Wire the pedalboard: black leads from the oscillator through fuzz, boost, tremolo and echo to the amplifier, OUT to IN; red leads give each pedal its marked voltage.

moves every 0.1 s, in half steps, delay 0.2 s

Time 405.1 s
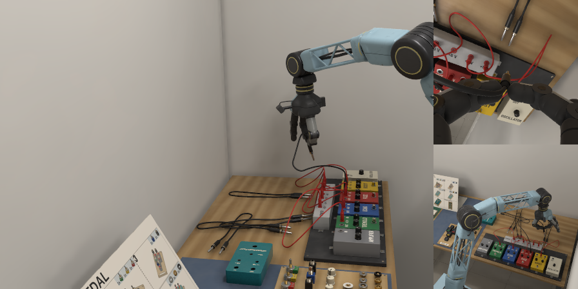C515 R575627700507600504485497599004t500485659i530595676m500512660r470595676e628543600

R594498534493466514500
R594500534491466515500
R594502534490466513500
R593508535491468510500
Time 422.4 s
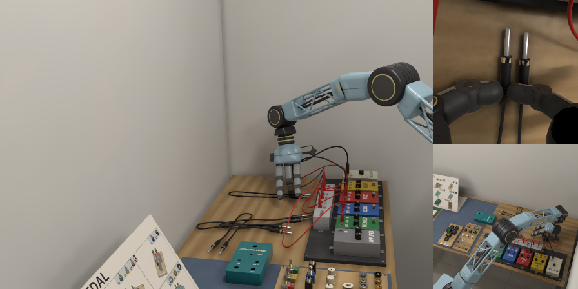C515 R560677708509596472475475406004t500485657i530620661m500512659r470620661e625572645

Rm500499500
R503500501m500499500r500501500
hold
hold
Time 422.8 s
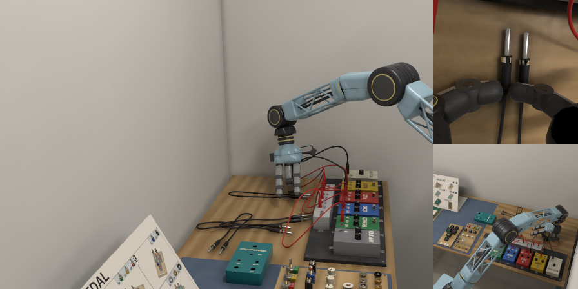C515 R560677708509596472475475406006t500485658i530624657m500514660r470624657e626572646

hold
Rt500499500m500501500
R497500499
R496502500503500501500
R497504499
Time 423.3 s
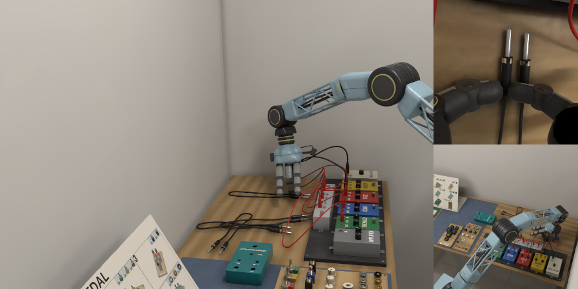C515 R560677708509596472475475406006t500484658i530624657m500514660r470625657e626572646

R499506498
R500506500
R500506500
R500500500
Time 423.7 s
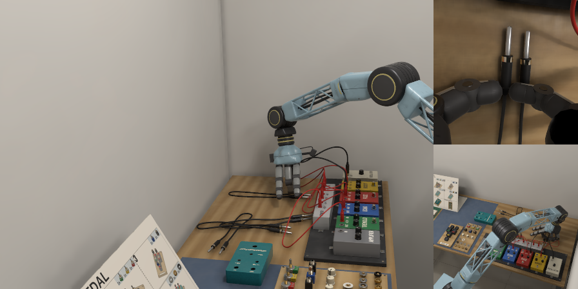C515 R560678708509596473475476406007t500484658i530624657m500514660r470625657e625572645

hold
hold
hold
hold
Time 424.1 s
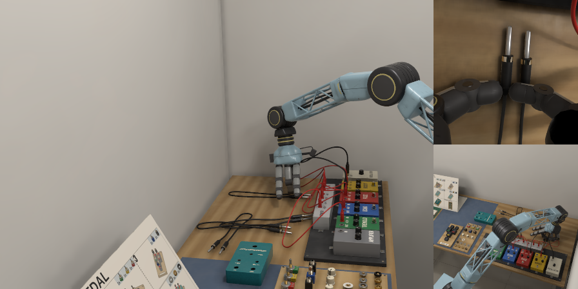C515 R560678708509596473475476406007t500484658i530624657m500514660r470625657e625572645

hold
hold
R502502499t500502500m500499501
Rt500505500m500495501
Rm500495500
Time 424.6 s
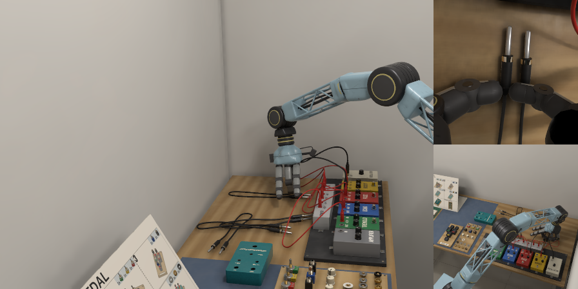C515 R560678708509596473475476406007t500484658i530624657m500514660r470625657e625572645

Rt500502499i500500501m500497499
Rt500505497i500497503m500493496r500497503
Rt500507495i500493506m500489493r500493506
Rt500508495i500493506r500491508
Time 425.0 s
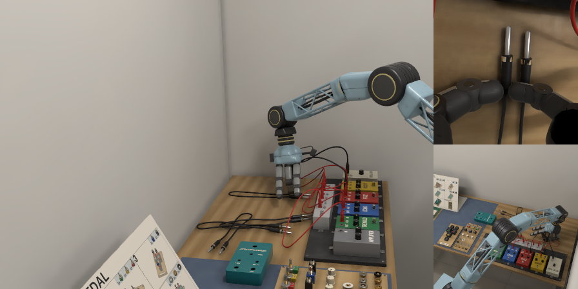C515 R560677708509596473475476406005t500485659i530625656m500513661r470625657e626571645

Ri500492506r500492506
Ri500492506r500492506
Ri500492506r500493505
Ri500492505r500497502
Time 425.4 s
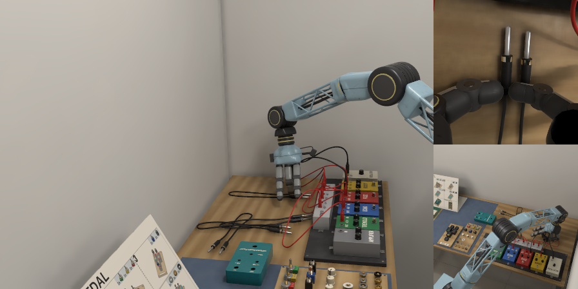C515 R560678708509596473475476406005t500485659i530618663m500513661r470616664e626572645

R499496498i500492505
R500488500i500492505r500501499
R500474500i500492505
R500466500i500492505
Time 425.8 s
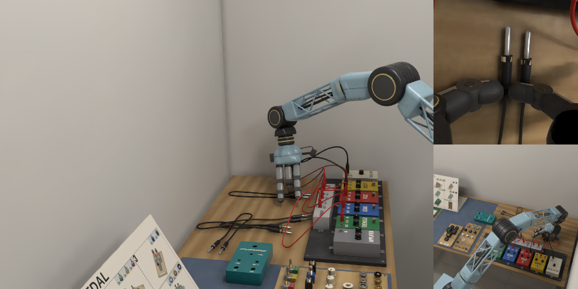C515 R560677708509596473475476406005t500485659i530608669m500513661r470606672e626571645

R500476500
hold
hold
hold
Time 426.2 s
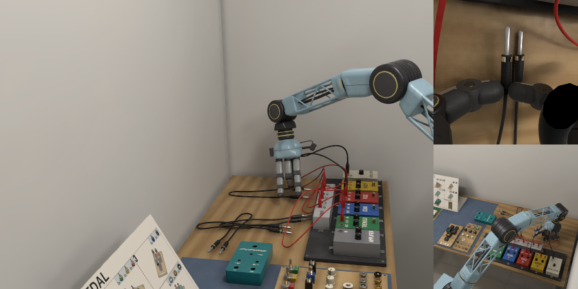C515 R560672708509596474476476406005t500485659i530599675m500513661r470603673e627570644

R480488504503500501500
R457478507507502501500
R433468506510502504500
R424462499514502507500
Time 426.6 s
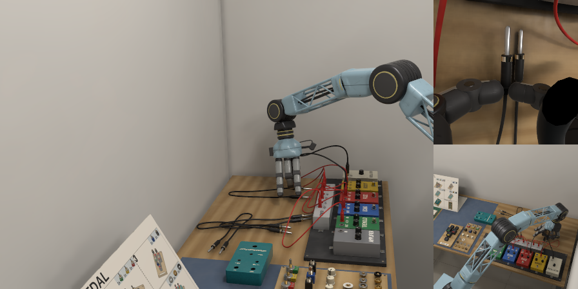C515 R558671708509596474476477406005t500485659i530598676m500513661r470603674e626570644

R431460475516504513500
R445462445517504519500
R469466426514504522500
R485476417512504523500
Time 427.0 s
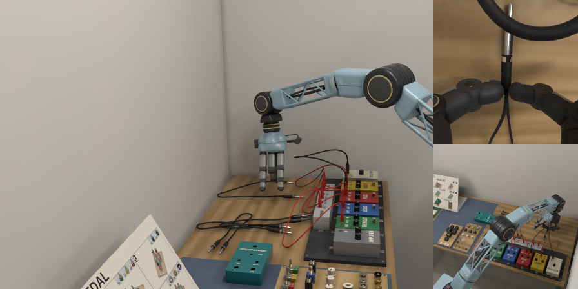C515 R543664707503598483474484405005t500485659i530598676m500513661r470603674e622570640

R493478410512502523500
R495478405511502526500e556418421
R511484411511502526500e564422426
R532490420511502526500
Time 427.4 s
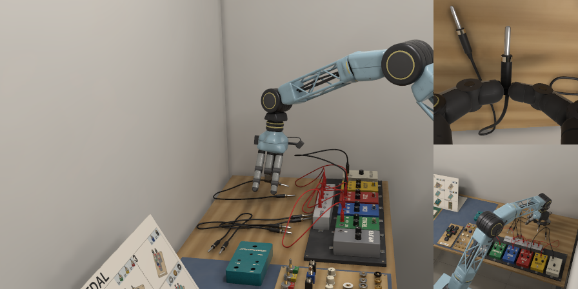C515 R538658690486599493474490404005t500485659i530598676m500513661r470603674e631552625

R554498432511502526500
R573508446510502524500
R575518462507500517500
R562524477503500507500
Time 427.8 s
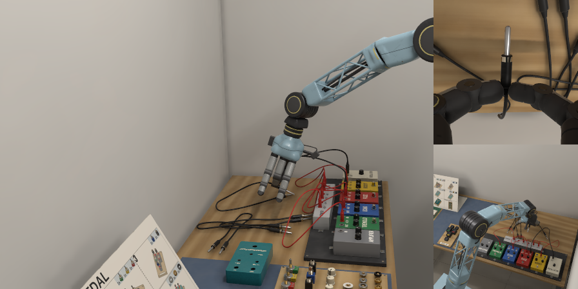C515 R543656672467594502474493404005t500485659i530598676m500513661r470603674e647536610

R541522485501500502500
R529510492
R522498495
R516490496
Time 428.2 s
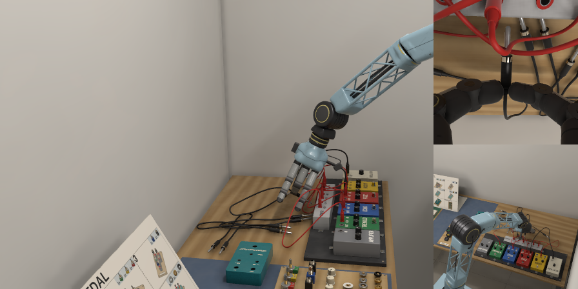C515 R557661666459591507474495404005t500485659i530598676m500513661r470603674e659530605

R516488496
R516488498
R516488498497500493500
R516488496493498483500
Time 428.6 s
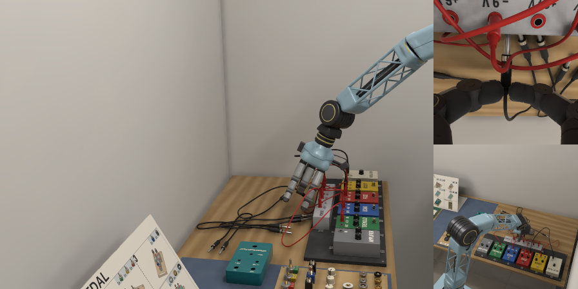C515 R561659665459591506474495404004t500485659i530598676m500513661r470603674e662528603

R511492495491498473500
R506496500490498465500
R500498500490498461500
R498498501490498461500
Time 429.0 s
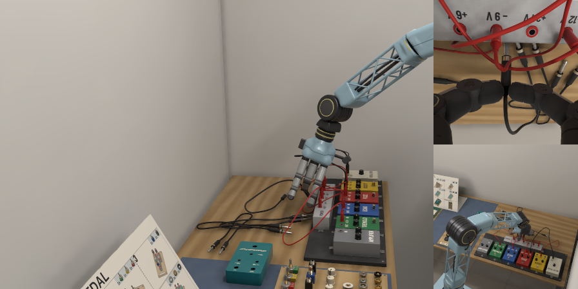C515 R564657664470595502474494404004t500485659i530598676m500513661r470603674e661528602

R498500501491498463500
R497500499491498463500
R499500498490498461500
R500500500488498462500
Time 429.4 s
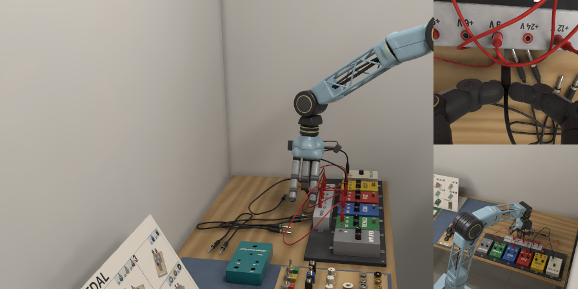C515 R565657664497600495474494404004t500485659i530598676m500513661r470603674e649534606

R498502501493500473500e445536514
R498502501496500486500
hold
hold
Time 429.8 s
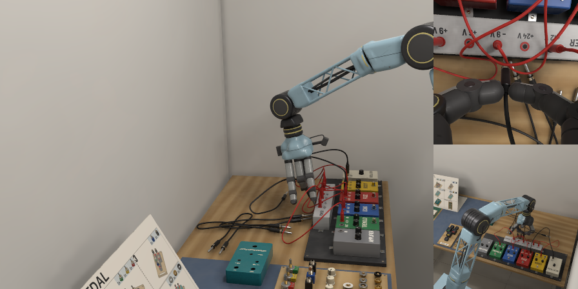C515 R565656664522597488474494404004t500485659i530598676m500513661r470603674e636542611

hold
hold
hold
R488490503502504504500
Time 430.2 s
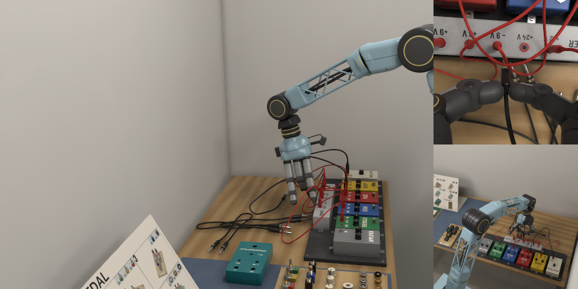C515 R565656664524596488474494404004t500485659i530598676m500513661r470603674e634543611

R475474508502508506500t500510494i500502498m500484491r500506496
R470446512504514509500t500513492m500480488
R471424514505520513500i500500499
R486406514505524513500i500497501
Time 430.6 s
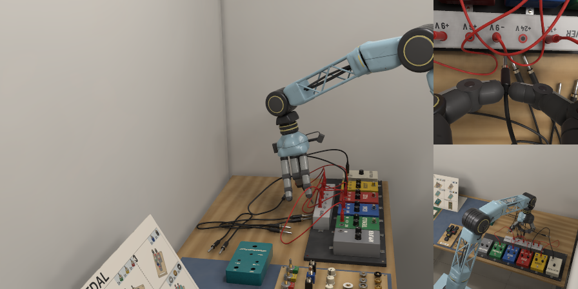C515 R562652665521597488470495405004t500485659i530598675m500513661r470603673e634543611

R501402513507524512500r500504497
R505400513507522512500
R512402514507522512500
R529416527509524511500
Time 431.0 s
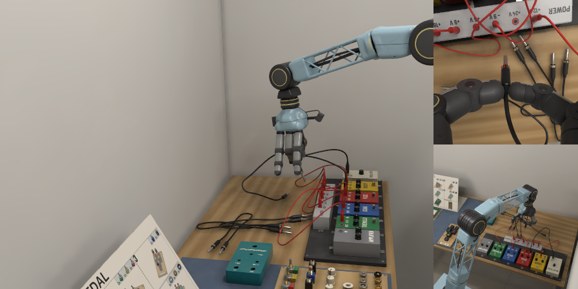C515 R559632668510599491454496411004t500486659i530596676m500513661r470603673e641538608

R550434538512526512500
R569462547512526512500
R581488553509524511500
R584498556510522509500
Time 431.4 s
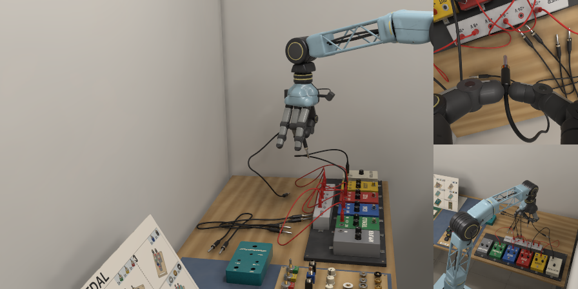C515 R567616675499600498438498421004t500486659i530596676m500513661r470602674e652531603

R584500556512522508500
R585500553512522508500
R586500555512522508500
R583498554511522506500
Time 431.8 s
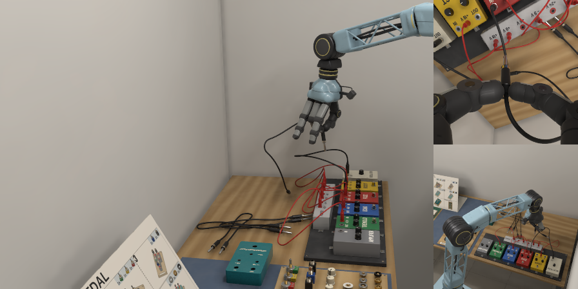C515 R585616687492600506426498433004t500486659i530596676m500513661r470602674e664526598

R582504552511522506500
R571528546510518504500
R559552538510514502500
R531578522507508501500
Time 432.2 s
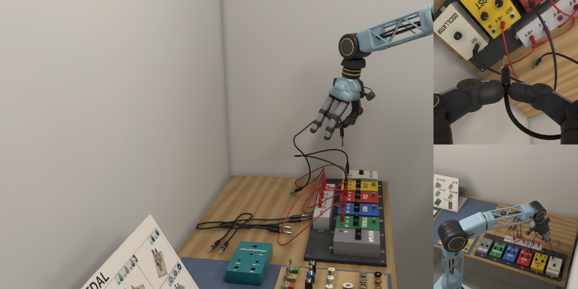C515 R603617699489598516416499446004t500486659i530596676m500513661r470602674e672524595

R509592507
R500592500
R500582500
R500562500
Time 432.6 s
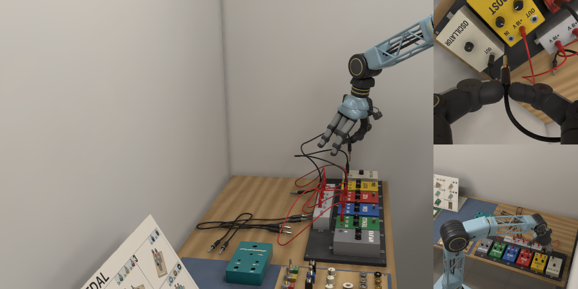C515 R608634703488597520413500450004t500486659i530595676m500513661r470602674e672524597

R497544499
R499522498
hold
hold
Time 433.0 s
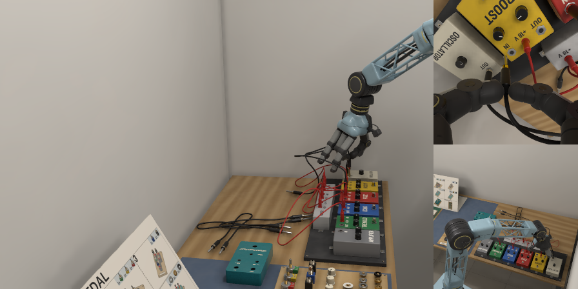C515 R609647703489597520413500450004t500486659i530595676m500513661r470602674e669526601

hold
hold
hold
R497502497
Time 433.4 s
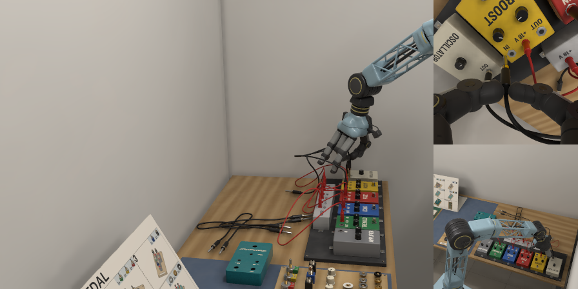C515 R609647703489597520413500450004t500486659i530595676m500513661r470602674e668526601

R494504496499500503500
R493504494500500504500
R493504494
R493506494501500502500
R497510497
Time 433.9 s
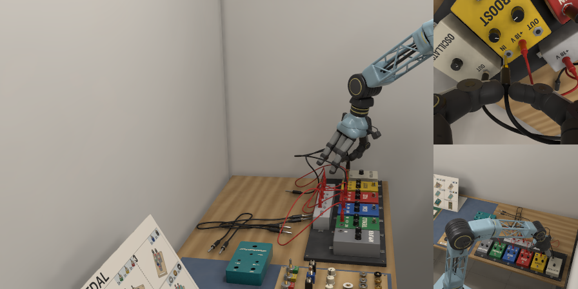C515 R607647702487597520413498450004t500486659i530595676m500513661r470602674e669526601

R500510500
R499510503
R497510503
R499510503
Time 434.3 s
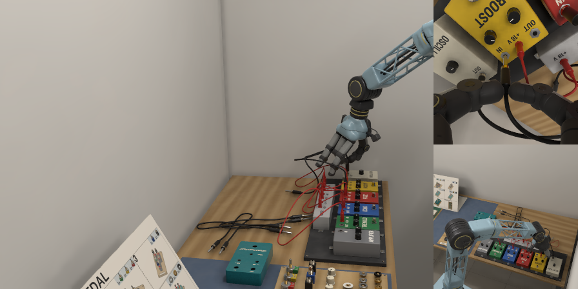C515 R607649702486597520413498450004t500486659i530595676m500513661r470602674e668526601

R500510500
R502510499
R500506500
R500502500
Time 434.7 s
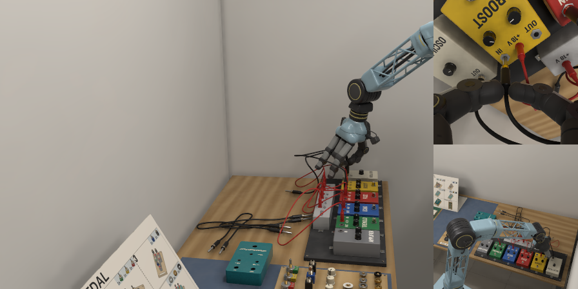C515 R606652702486597520413498450004t500486659i530595676m500513661r470602674e667527603

hold
hold
R500504500497500499500t500516489m500475483
R498512501490500496500t500522484i500501500m500466474r500507496
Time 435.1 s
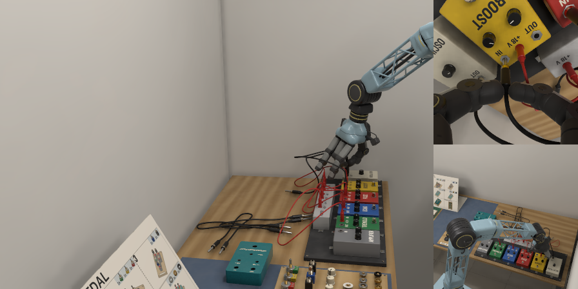C515 R606652702486597520413498450004t500486659i530595676m500513661r470602674e667527603

R497520503483500490500t500523483i500500501m500465472
R499528503479500487500i500499500r500506496
R498526501479500487500m500464472
R499524498486500493500i500499500
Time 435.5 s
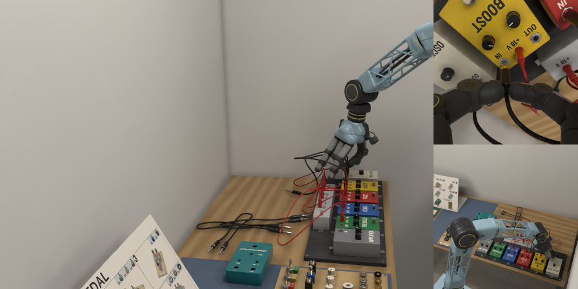C515 R606654702489599514413498451004t500486659i530596676m500513661r470605672e664529606

R501530497
R500534496
R499532498
R498526496
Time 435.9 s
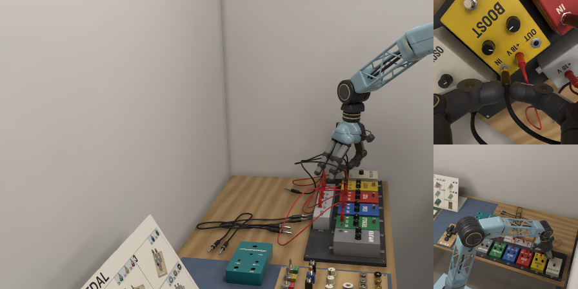C515 R606656702495600505413497451004t500486659i530595676m500514661r470604673e660531612

R498528496
R498530496
hold
R500530496
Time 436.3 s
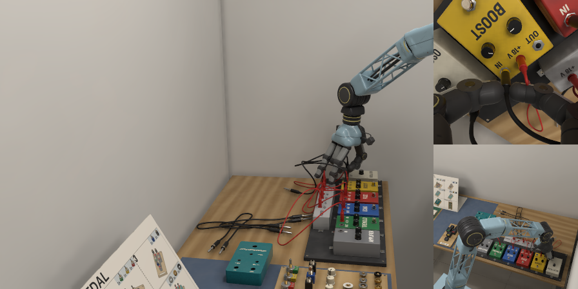C515 R606658702494600505413497451005t500486658i530595676m500514660r470604673e659532612

hold
hold
hold
hold
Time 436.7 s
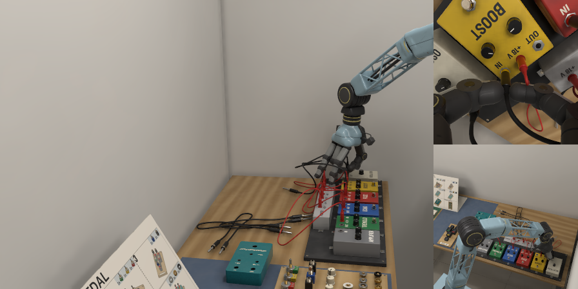C515 R606658702494600505413497451005t500486658i530595676m500514660r470604673e659532612

hold
hold
hold
hold
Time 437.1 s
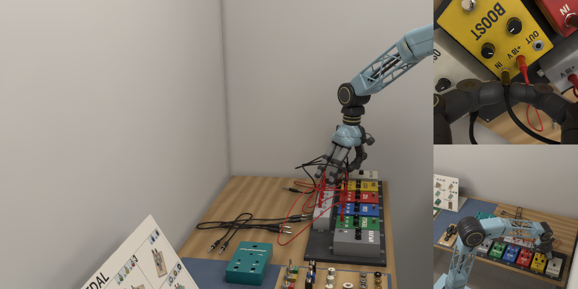C515 R606658702494600505413497451005t500486658i530595676m500514660r470604673e659532612

hold
hold
hold
hold
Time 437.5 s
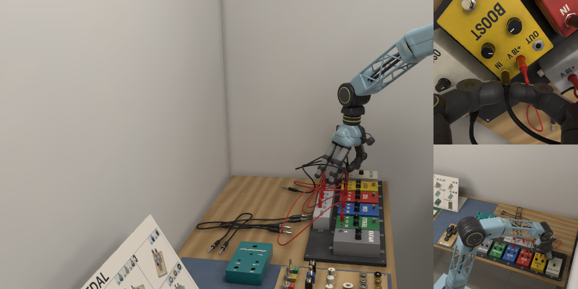C515 R606658702494600505413497451005t500486658i530595676m500514660r470604673e659532612

hold
hold
hold
hold
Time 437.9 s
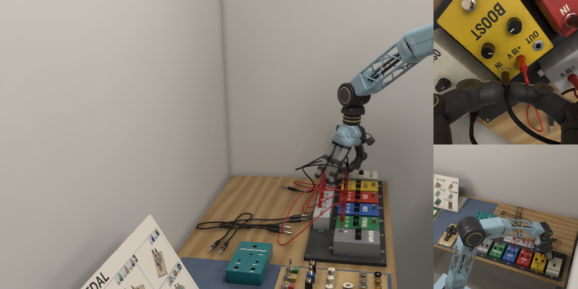C515 R606658702494600505413497451005t500486658i530595676m500514660r470604673e659532612

hold
hold
hold
R498518496t500523484m500465474r500505496
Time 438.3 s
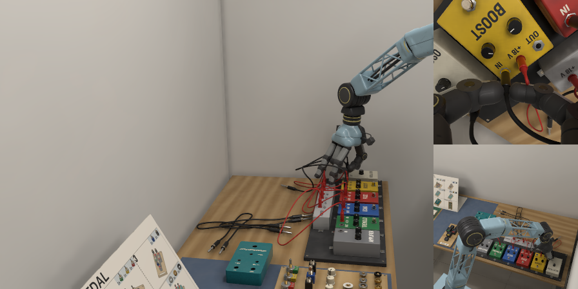C515 R606658702494600505413497451005t500486658i530595676m500514660r470604673e660532612

R498508496t500517489i500507496m500472482
R499506498t500505495i500517491m500489493r500514490
R499502498499498498500t500496499i500523487m500503499r500522483
R501490497t500494499i500520487m500505499
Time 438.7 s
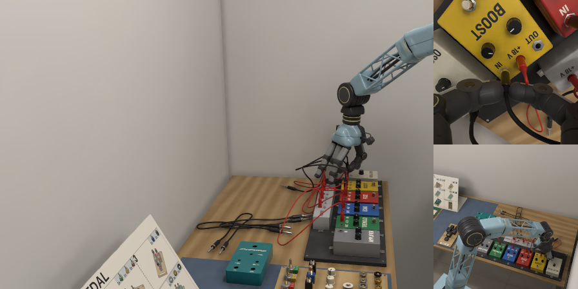C515 R606658702495600504413498451004t500485659i530598674m500513661r470604673e660532612

R501474497t500494500i500515488m500506500r500512490
R508458492t500496501i500512490m500505501
R518452492t500499500i500506495m500502500r500503497
R535438501i500503497m500500501
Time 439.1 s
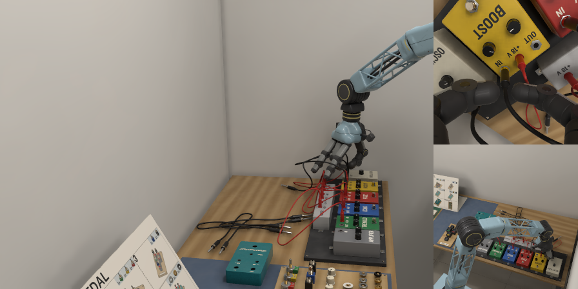C515 R607654702495600504413498450014t500480658i530621660m500518660r470623659e660531611

R541424511i500501499m500499500
R528408510r500503497
R504400505499504498500i500501499
R471408503499514498500
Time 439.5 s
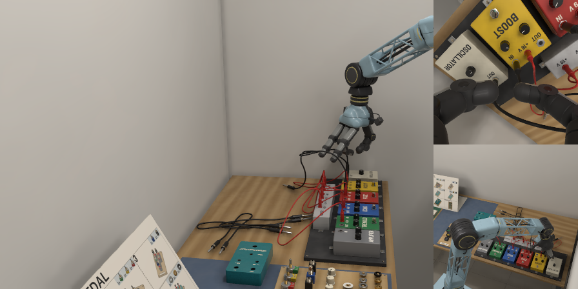C515 R614639703495600504413498450015t500480657i530625657m500518660r470622659e667528606

R442428507497526497500i500499501
R416458511497540497500
R397484512497550497500
R389494514495554498500
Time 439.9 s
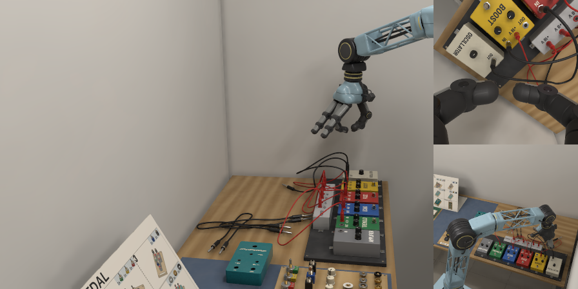C515 R606621704497600504407499463015t500480657i530625656m500518660r470622659e667527604

R389496514495554498500
R390500511496554500500
R389504509498556501500
R392514506498560501500
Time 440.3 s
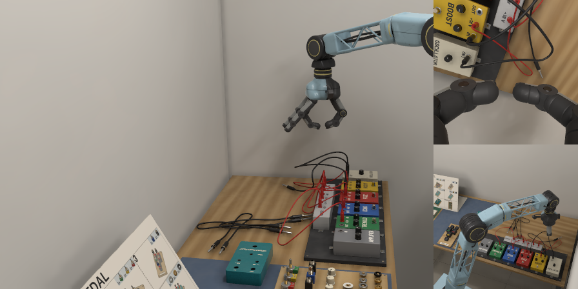C515 R583618707501600501400501503015t500480657i530625657m500518660r470622659e651535612

R394524501500564504500
R399532496502566506500
R406536493504566505500
R413538493504560505500e436544496
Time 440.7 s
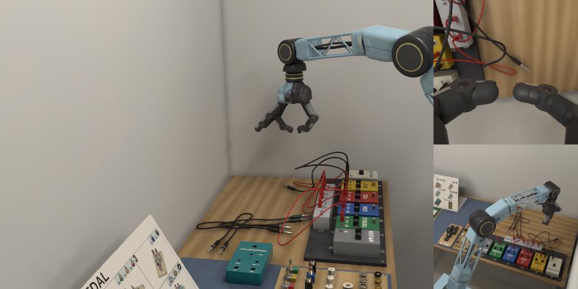C515 R560622708500600500412500548015t500480657i530624657m500518660r470622659e634546619

R423532493504554505500
R439524495503542503500
R458518498503530503500
R478510500501516502500
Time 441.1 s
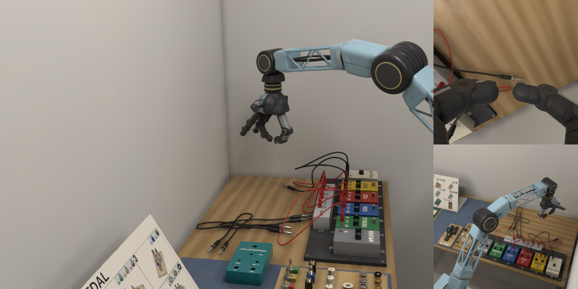C515 R542629706499600502442498581015t500480657i530624657m500518660r470622659e621556619

R495502498501504502500
hold
hold
R504510505500516500500t500501500m500498500r500503498
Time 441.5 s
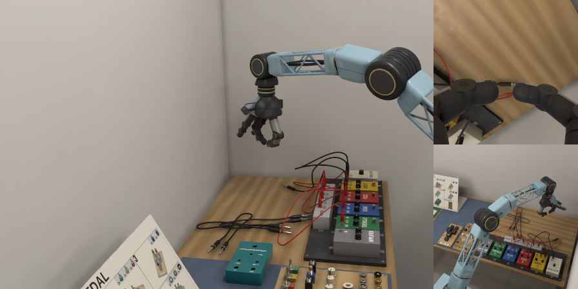C515 R538631706499600504450496587015t500480657i530624657m500518660r470622659e616560619

R512520512501534502500t500500501m500499500
R518530516501548502500t500502499i500498502m500497498r500501499
R521534519501560502500t500501500i500500499m500499500r500501499
R523540523503566501500t500500499i500500499
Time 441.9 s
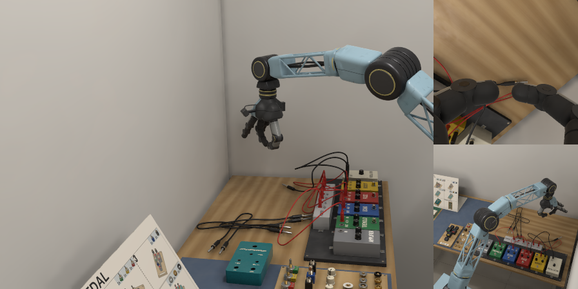C515 R539634708499600504466496594013t500480658i530624657m500517660r470624658e616560618

R523540523503568501500t500501499i500499501m500498499r500498501
R524540522503568501500t500503499i500495504m500495498r500493506
R523544523504566500500t500502501i500501500m500498501r500501499
R527546523504566498500t500500501i500501499m500499500r500502499
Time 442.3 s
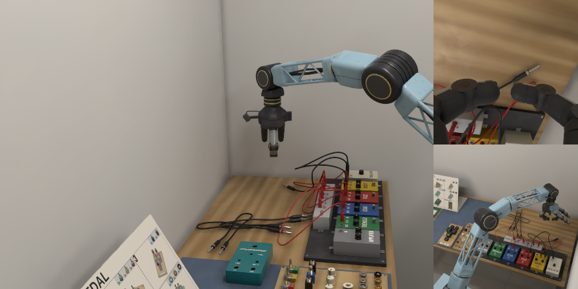C515 R544642713501600506516494599011t500481657i530624657m500515659r470623658e614562618

R531550522502566499500t500502499i500497502m500497499r500498502e475526497
R538564523502564499500t500499500i500500499m500500501r500502498
R543572521502558499500t500501500i500505496m500501501
R548574517502544499500t500501501i500509492
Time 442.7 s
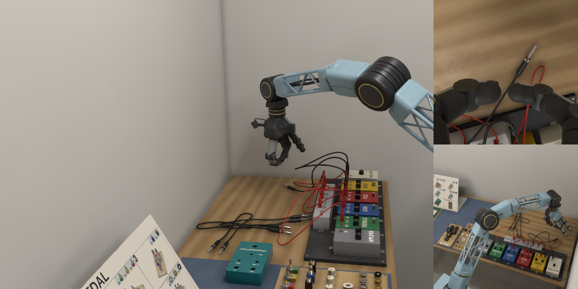C515 R551653718505600506562492578006t500483657i530619662m500512659r470622660e609566618

R545570509500530500500
R531558502500516500500i500504496
R520544500
R510522498
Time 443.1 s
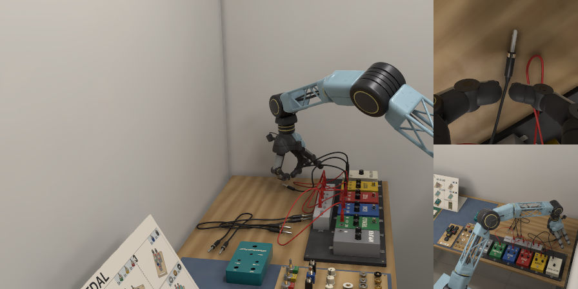C515 R560669721507600504582492556007t500484658i530623659m500514660r470624657e606570618

R504506498i500504496
Ri500503497
hold
R500500500
R500504500
